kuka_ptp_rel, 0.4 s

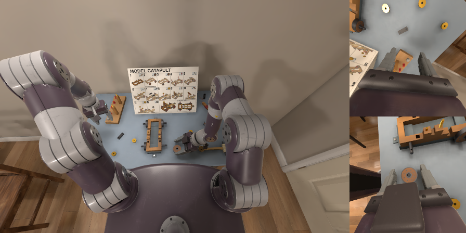R joints -4 45 38 111 104 47 161, 295 -13 39, -4 71 -71, 100 5 0, 66. L joints 29 28 16 103 1 34 -8, 399 375 171, 0 -1 -100, -36 93 -1, 60. Torso joints 746. Base. Head 0 57. Camera 12 1 808, 54 0 -84, 0 -100 0

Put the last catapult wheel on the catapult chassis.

R: PTP_REL {A1 -0.42, A2 3.34, A3 0.88, A4 -3.10, A5 1.41, A6 0.39, A7 -1.47}
L: PTP_REL {A1 0.05, A2 -0.02, A3 0.01, A4 0.03, A5 0.03, A6 -0.03, A7 -0.07}
